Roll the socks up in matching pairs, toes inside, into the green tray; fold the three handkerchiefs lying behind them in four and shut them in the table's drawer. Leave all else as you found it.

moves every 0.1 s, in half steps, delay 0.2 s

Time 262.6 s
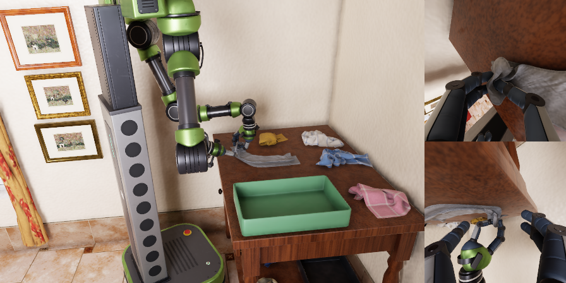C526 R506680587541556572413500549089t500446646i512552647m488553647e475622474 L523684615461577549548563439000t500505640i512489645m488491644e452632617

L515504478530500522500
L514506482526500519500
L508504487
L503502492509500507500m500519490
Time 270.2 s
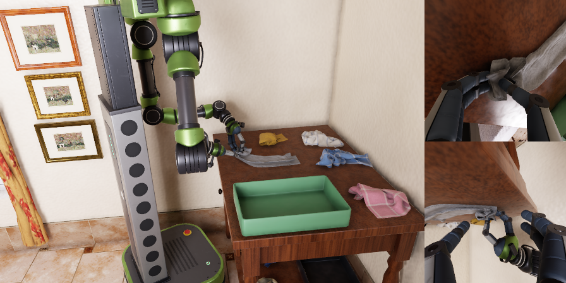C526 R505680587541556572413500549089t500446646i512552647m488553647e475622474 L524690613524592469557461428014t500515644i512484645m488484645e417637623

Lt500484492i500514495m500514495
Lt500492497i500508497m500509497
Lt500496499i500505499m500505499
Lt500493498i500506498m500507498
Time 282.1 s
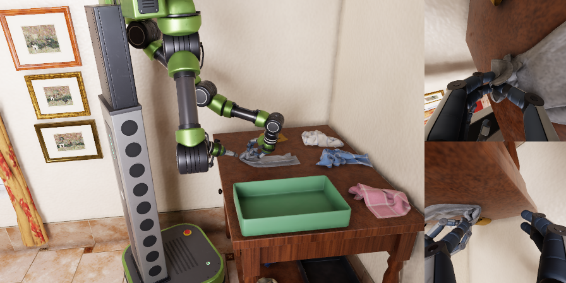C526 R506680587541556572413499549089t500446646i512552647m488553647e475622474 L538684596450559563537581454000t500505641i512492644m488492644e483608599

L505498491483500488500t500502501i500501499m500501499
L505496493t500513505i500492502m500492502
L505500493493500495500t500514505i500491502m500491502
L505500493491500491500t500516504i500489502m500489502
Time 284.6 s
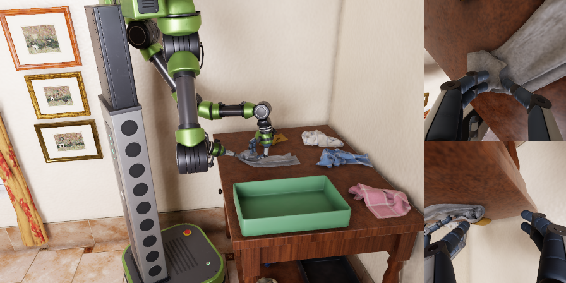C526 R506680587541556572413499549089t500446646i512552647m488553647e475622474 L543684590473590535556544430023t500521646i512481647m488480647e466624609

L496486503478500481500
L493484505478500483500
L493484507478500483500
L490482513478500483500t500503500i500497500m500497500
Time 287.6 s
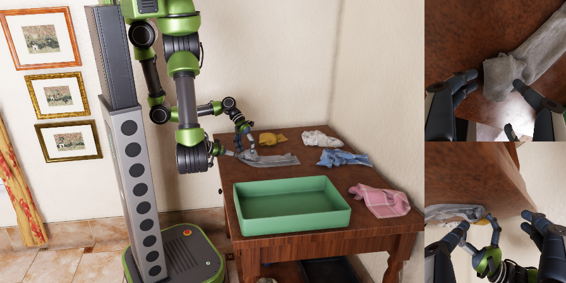C526 R505680587541556572413500549089t500446646i512552647m488553647e475622474 L532686603514597481560476424060t500539646i512462647m488462647e427637624

L493506507485500488500t500497500i500503500m500503500
L495502505487500490500t500493499i500505499m500505499
L496502503491500493500t500486497i500511498m500511498
L496500503493500493500t500497500i500503500m500503500
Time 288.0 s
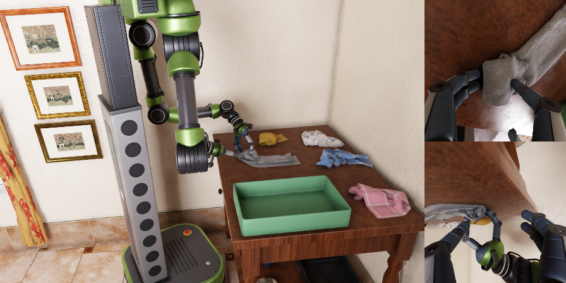C526 R505680587541556572413500549089t500446646i512552647m488553647e475622474 L532689604520595475559468426052t500535645i512466647m488466647e424637624

L496500502493500493500t500491498i500508499m500507499
L496498503493500493500t500501501i500499501m500499501
L498500504493500493500t500496500i500503500m500503500
L498500504493500495500t500493499i500505499m500506499
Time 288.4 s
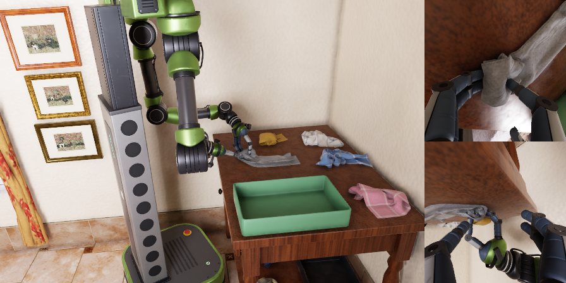C526 R505680587541556572413500549089t500446646i512552647m488553647e475622474 L531689604523593470558462427037t500527644i512472646m488472646e423637624

L498500502493500495500t500490498i500508499m500508499
L496500502493500495500t500489497i500510498m500510498
L496500502493500493500m500507499
L496500503493500493500t500497500i500504500m500504500
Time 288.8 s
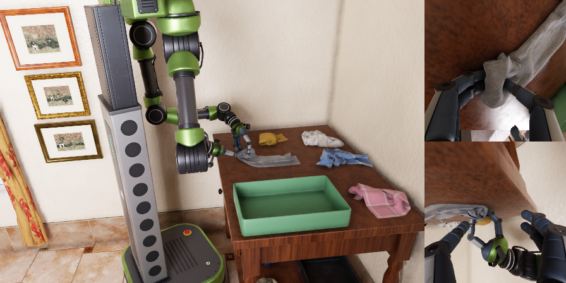C526 R505680587541556572413500549089t500446646i512552647m488553647e475622474 L531689605526591467557458429025t500519643i512477645m488478645e422637624

L498500502491500493500
L498500502491500493500t500502502i500500501m500500501
L498500500491500493500t500500501i500501500m500501500
L498500500491500493500t500495499i500505499m500505499
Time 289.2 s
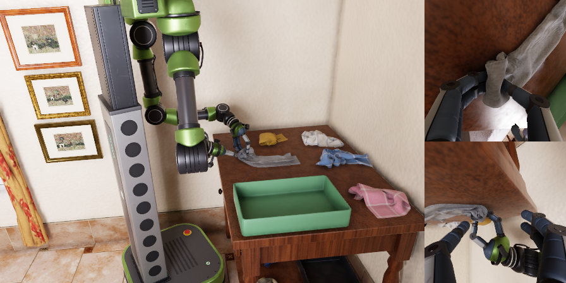C526 R505680587541556572413500549089t500446646i512552647m488553647e475622474 L531689605529588463555453431013t500514642i512484645m488483645e420637624

L498500500493500493500
L498500500495500495500t500496499i500503499
L498500500t500499500i500501500m500501500
L498500500498500498500t500501501i500499501m500500501
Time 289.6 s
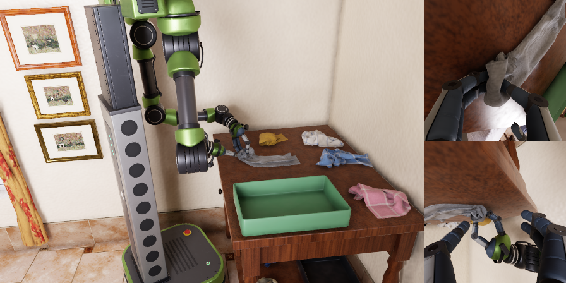C526 R505680587541556572413500549089t500446646i512552647m488553647e475622474 L531689605532585459553448433009t500512643i512486645m488485645e420637623

Lt500499500i500501500m500502500
Lt500489495i500509497m500510497
Lt500478488i500518492m500518492
Lt500476486i500520491m500521491
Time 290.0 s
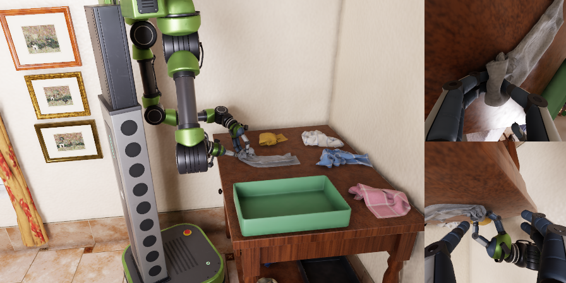C526 R505680587541556572413500549089t500446646i512552647m488553647e475622474 L531689605533584458552446434010t500512643i512486645m488485646e419637623

Lt500477487m500520491
hold
hold
Li500519491
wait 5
L495498505502502500500
L490496513506504501500
L485494520510508501500
L481494526514512502500
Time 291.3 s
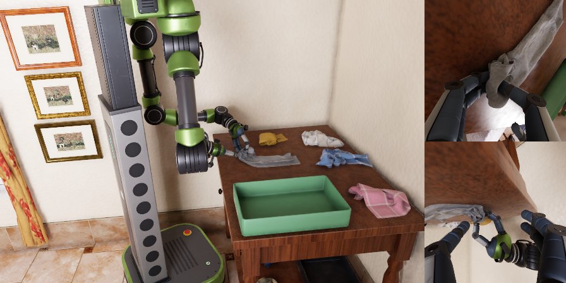C526 R505680587541556572413500549089t500446646i512552647m488553647e475622474 L531689605533584458552446434003t500509642i512489644m488488644e419637623

L480494530512514501500
L478494532508518503500
L478496534503520504500
L476498535503522504500
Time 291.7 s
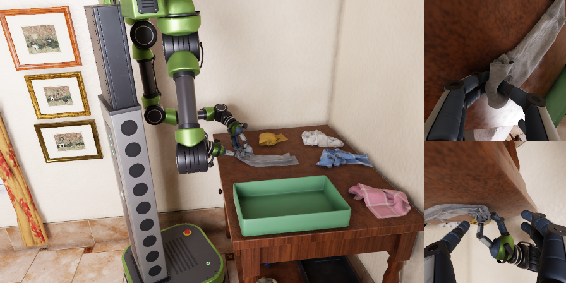C526 R505680587541556572413500549089t500446646i512552647m488553647e475622474 L528689608531587461549451428003t500509642i512489644m488488645e419637623

L476498535503522504500
L476498535503522504500
L476498535502522504500
L476498535502522504500
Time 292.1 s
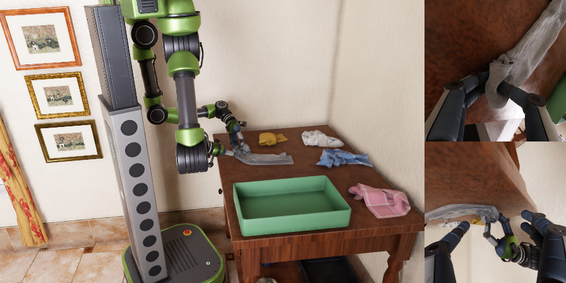C526 R505680587541556572413500549089t500446646i512552647m488553647e475622474 L525688614525588460542453422003t500508642i512489644m488488645e422637624

L476498535502522504500
L476498535504522502500
L480498532502518502500
L481498526502516502500
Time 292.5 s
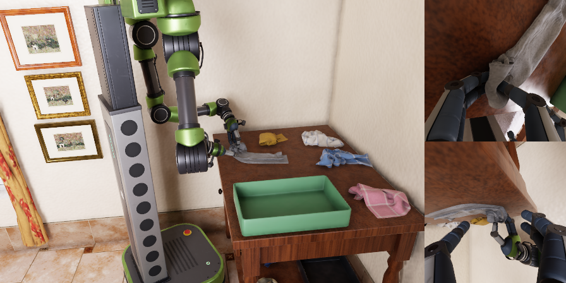C526 R505680587541556572413500549089t500446646i512552647m488553647e475622474 L521688619518589458533455417002t500508642i512489644m488488645e425637626

hold
hold
hold
L498500502
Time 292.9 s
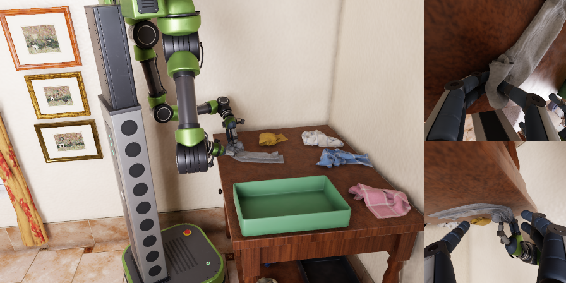C526 R505680587541556572413500549089t500446646i512552647m488553647e475622474 L518688623513590458526456414002t500508642i512489644m488488645e428637627

hold
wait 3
L500494498508498503500
L501488494517496506500
L503482490527494509500
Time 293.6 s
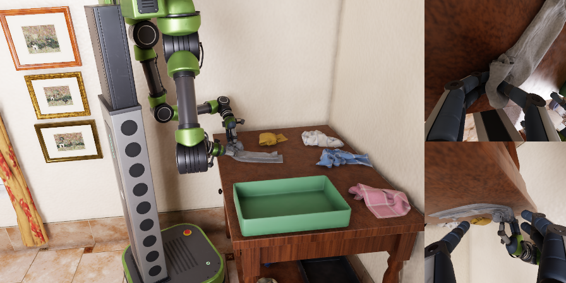C526 R505680587541556572413500549089t500446646i512552647m488553647e475622474 L518688624513590458526456414002t500508642i512489644m488488645e428637627

L503478488533494510500
L505478489535492510500
L508478487535490510500
L508478487535488512500
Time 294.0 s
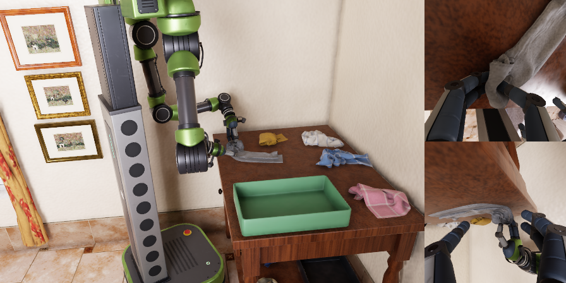C526 R505680587541556572413500549089t500446646i512552647m488553647e475622474 L519686623509595471530470410002t500508641i512489644m488488645e427637626

L510478485535486514500
L510480483535486514500m500521490
L512480483535484514500i500520491
L512482481533484514500
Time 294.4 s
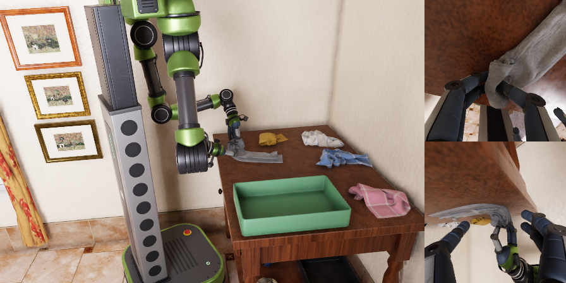C526 R505680587541556572413500549089t500446646i512552647m488553647e475622474 L520683621503599490537489408002t500507641i512489644m488488645e427637625

L512482481533484514500
L512486481532484516500
L514488482532482518500
L514490482532482518500
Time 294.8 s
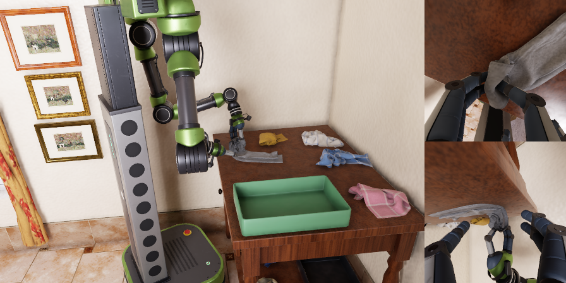C526 R505680587541556572413500549089t500446646i512552647m488553647e475622474 L522681619496600508545509411002t500507641i512488645m488487645e431637624

L515492480530482520500
L515494480530482520500
L515494480530482518500
L512496483528484518500
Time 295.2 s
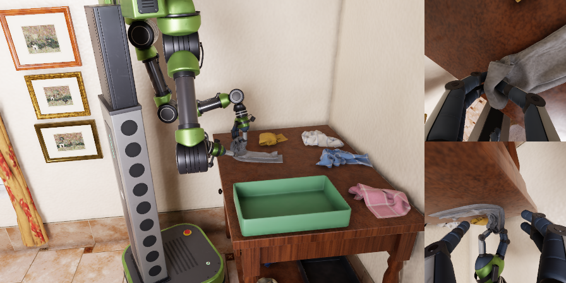C526 R505680587541556572413500549089t500446646i512552647m488553647e475622474 L524679616484596523551528419001t500506641i512488645m488487645e438636623

L510496485524486515500
hold
L503498494509494505500
hold
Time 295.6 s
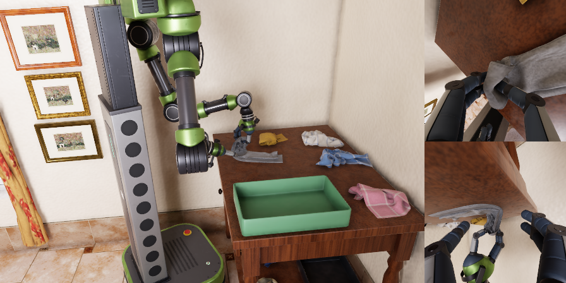C526 R506680587541556572413499549089t500446646i512552647m488553647e475622474 L526679614473590535554545429001t500506641i512488645m488487646e446634620

hold
L498498500500500500500
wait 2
L502500498503496504500
L505500495509492509500
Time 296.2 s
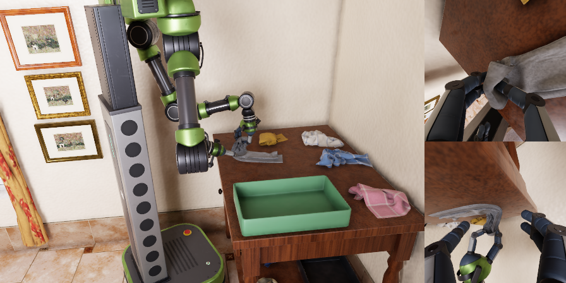C526 R505680587541556572413500549089t500446646i512552647m488553647e475622474 L526679613471588537555547431001t500506640i512488645m488487646e449633619

L509500489514488514500
L510500485518486516500
L512500483520486519500
L514500484520484519500
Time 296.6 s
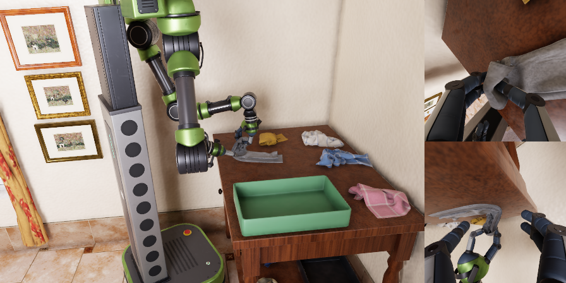C526 R505680587541556572413500549089t500446646i512552647m488553647e475622474 L527679613466586539555552434001t500506640i512488645m488487646e452632618

L514502482520484519500
L516502482520484519500
L516502482520484521500i500521490
L516504482518482520500
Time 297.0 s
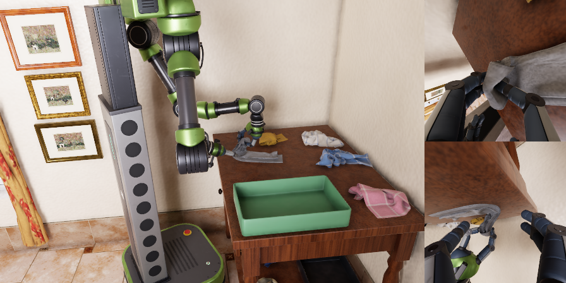C526 R505680587541556572413500549089t500446646i512552647m488553647e475622474 L529679610454577544554564445001t500505640i512488645m488487646e461627614

L519508480518482520500
L519510478516480518500
L519512478514482518500
L517510480512482516500
